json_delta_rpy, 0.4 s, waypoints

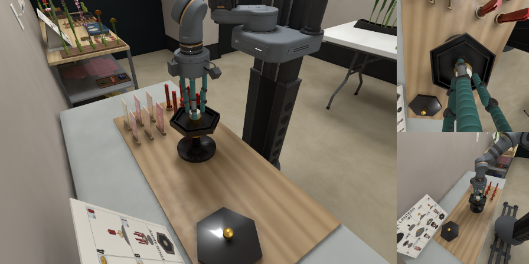R 504 188 185, 0 0 -100, -55 -84 0, 44. Base. Camera 809 722 594, -39 -67 -63, -85 53 -3

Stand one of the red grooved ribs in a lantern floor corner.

{"arm": {"position": {"x": -7.4, "y": -30.7, "z": 50.0}, "rotation": {"roll": 0.1, "pitch": -0.1, "yaw": 11.9}}, "base": {"forward": 0.0, "left": 0.3, "turn_left": 0.0}}
